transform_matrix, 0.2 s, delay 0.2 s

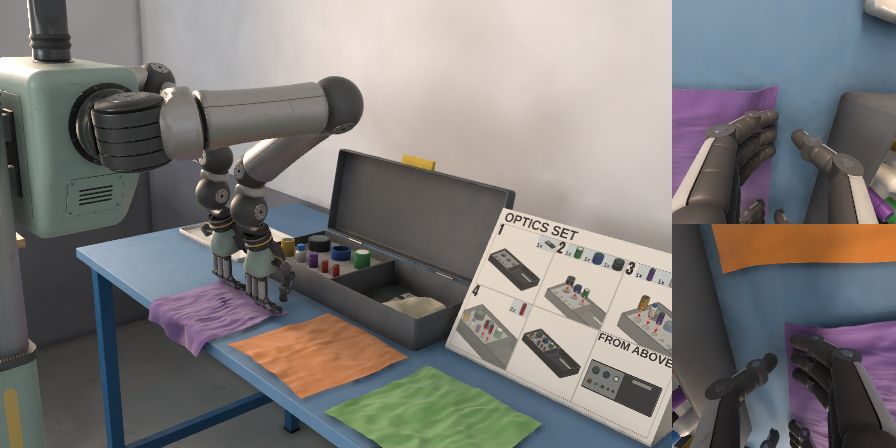R 463 -95 21, 31 -1 -95, -95 3 -31, 14, tips 0 -17 144, 23 15 146, 0 15 146, -23 16 146. L 479 57 21, 31 -1 -95, 95 -2 31, 16, tips 0 18 145, 23 -15 146, 0 -16 146, -23 -16 146. Base. Camera -431 -1202 647, 66 69 -30, 72 -69 2
right matrix: -0.030 -0.952 0.305 0.463 -1.000 0.029 -0.008 -0.095 -0.001 -0.306 -0.952 0.021; gripper: 0.014; thumb: 0.000 -0.017 0.144; index: 0.023 0.015 0.146; middle: 0.000 0.015 0.146; ring: -0.023 0.016 0.146
left matrix: 0.026 0.951 0.307 0.479 1.000 -0.023 -0.014 0.057 -0.006 0.307 -0.952 0.021; gripper: 0.016; thumb: 0.000 0.018 0.145; index: 0.023 -0.015 0.146; middle: 0.000 -0.016 0.146; ring: -0.023 -0.016 0.146
base: 0.000 0.000 0.000

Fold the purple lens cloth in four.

right matrix: -0.027 -0.943 0.330 0.490 -1.000 0.024 -0.012 -0.097 0.003 -0.331 -0.944 0.020; gripper: 0.011; thumb: 0.000 -0.013 0.143; index: 0.023 0.013 0.146; middle: 0.000 0.013 0.146; ring: -0.023 0.014 0.146
left matrix: 0.027 0.942 0.336 0.507 1.000 -0.025 -0.009 0.055 0.000 0.336 -0.942 0.019; gripper: 0.011; thumb: 0.000 0.013 0.143; index: 0.023 -0.013 0.146; middle: 0.000 -0.013 0.146; ring: -0.023 -0.013 0.146
